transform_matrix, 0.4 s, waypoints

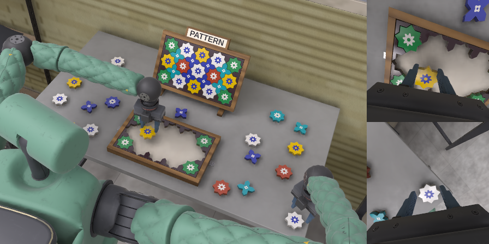R 398 -719 48, 0 0 -100, -63 -78 0, 59. L 591 -106 61, 0 0 -100, -7 -100 0, 46. Base. Camera -447 -474 1384, 63 14 -76, 27 -96 4
right matrix: 0.778 -0.629 0.003 0.398 -0.629 -0.778 0.000 -0.719 0.003 -0.002 -1.000 0.048; gripper: 0.059
left matrix: 0.998 -0.066 0.003 0.591 -0.066 -0.998 0.005 -0.106 0.002 -0.005 -1.000 0.061; gripper: 0.046
base: 0.000 0.000 0.000

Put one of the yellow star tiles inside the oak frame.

right matrix: 0.783 -0.622 -0.005 0.398 -0.622 -0.783 -0.002 -0.720 -0.002 0.005 -1.000 0.048
left matrix: 0.992 -0.123 0.001 0.527 -0.123 -0.992 0.001 -0.162 0.001 -0.001 -1.000 0.055; gripper: 0.037
